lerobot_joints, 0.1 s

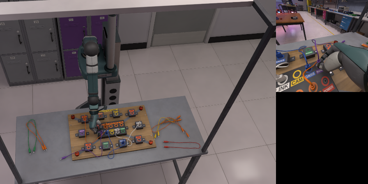R joints -84 49 115 -28 53, 81 577 62, -45 35 -82, 71 70 -9, 0, tips 17 37 123, 16 56 124, 7 45 63. Torso joints 744. Base. Camera 264 1654 1846, -23 -60 -77, -97 24 10
{"j1.pos": -84.4, "j2.pos": 48.7, "j3.pos": 114.5, "j4.pos": -28.1, "j5.pos": 53.2, "grip.pos": 0, "thumb_x.pos": 17.4, "thumb_y.pos": 36.8, "thumb_z.pos": 123.3, "index_x.pos": 16.1, "index_y.pos": 56.5, "index_z.pos": 124.3, "middle_x.pos": 6.9, "middle_y.pos": 45.0, "middle_z.pos": 62.6, "t1.pos": 743.9, "forward.pos": 0.0, "left.pos": 0.0, "turn_left.pos": 0.0}

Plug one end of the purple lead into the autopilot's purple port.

{"j1.pos": -84.4, "j2.pos": 49.8, "j3.pos": 113.9, "j4.pos": -27.8, "j5.pos": 53.2, "grip.pos": 0, "thumb_x.pos": 18.0, "thumb_y.pos": 64.0, "thumb_z.pos": 111.0, "index_x.pos": 21.5, "index_y.pos": 29.4, "index_z.pos": 110.5, "middle_x.pos": 6.8, "middle_y.pos": 44.9, "middle_z.pos": 63.2, "t1.pos": 743.1, "forward.pos": -0.1, "left.pos": 0.0, "turn_left.pos": 0.0}
